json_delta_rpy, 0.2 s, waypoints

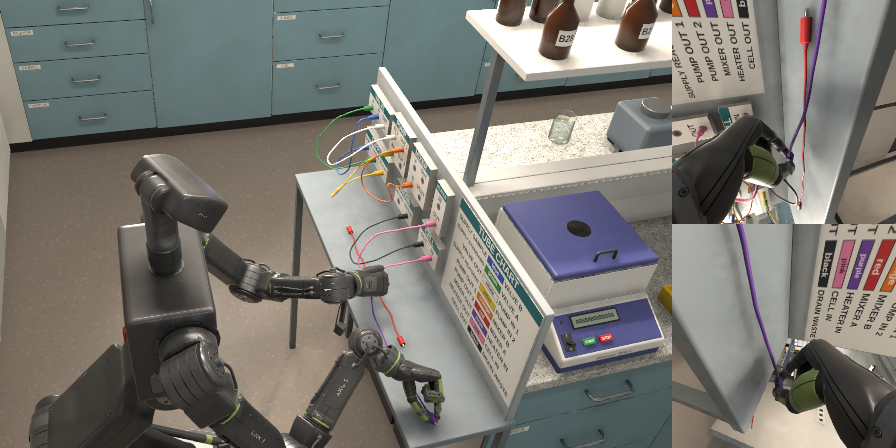R 546 -247 35, 13 -79 -60, 99 15 1, 2, tips 15 34 124, 16 57 125, 7 44 65, -9 41 57, -21 41 52. L 528 157 49, 19 77 -61, -97 23 -1, 1, tips 15 -36 124, 16 -59 126, 7 -45 64, -10 -42 57, -21 -40 52. Base. Camera 2 -1044 1373, 25 71 -66, 96 -27 7

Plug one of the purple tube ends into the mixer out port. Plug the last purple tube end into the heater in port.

{"right": {"position": {"x": -6.3, "y": 2.4, "z": 18.1}, "rotation": {"roll": 0.0, "pitch": 0.0, "yaw": 7.0}, "grip": 0.00, "thumb": {"thumb_x": 1.2, "thumb_y": 13.1, "thumb_z": -4.1}, "index": {"index_x": 2.1, "index_y": -13.5, "index_z": -4.9}, "middle": {"middle_x": 0.0, "middle_y": 0.0, "middle_z": -2.4}, "ring": {"ring_x": -1.0, "ring_y": 0.9, "ring_z": -0.7}, "little": {"little_x": 0.2, "little_y": 0.3, "little_z": -1.0}}, "left": {"position": {"x": -2.5, "y": -0.7, "z": 6.2}, "rotation": {"roll": 0.0, "pitch": 0.1, "yaw": -2.5}, "grip": 0.00, "thumb": {"thumb_x": 1.8, "thumb_y": -13.9, "thumb_z": -4.8}, "index": {"index_x": 2.1, "index_y": 13.7, "index_z": -4.8}, "middle": {"middle_x": 0.0, "middle_y": -0.8, "middle_z": -1.7}, "ring": {"ring_x": -0.9, "ring_y": -0.7, "ring_z": -1.3}, "little": {"little_x": 0.4, "little_y": 0.1, "little_z": -0.1}}, "base": {"forward": 0.0, "left": 0.2, "turn_left": 0.0}}
